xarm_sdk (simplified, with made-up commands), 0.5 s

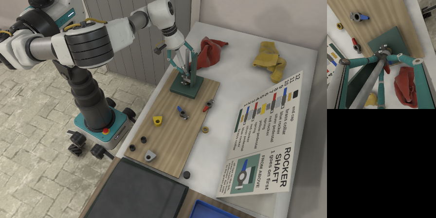R 499 203 112, 36 5 -93, -57 80 -18, 25, tips 0 -18 199, 19 11 199, -15 8 199. Camera 843 -463 937, -33 45 -83, 85 53 -5
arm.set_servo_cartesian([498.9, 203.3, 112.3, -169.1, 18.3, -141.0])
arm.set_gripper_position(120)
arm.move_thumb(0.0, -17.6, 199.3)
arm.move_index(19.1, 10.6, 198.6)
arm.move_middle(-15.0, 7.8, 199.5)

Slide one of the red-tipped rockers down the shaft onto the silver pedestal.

arm.set_servo_cartesian([499.3, 203.7, 102.6, -168.9, 18.6, -140.8])
arm.set_gripper_position(131)
arm.move_thumb(0.0, -18.8, 199.4)
arm.move_index(20.0, 11.5, 199.3)
arm.move_middle(-16.5, 8.3, 199.5)
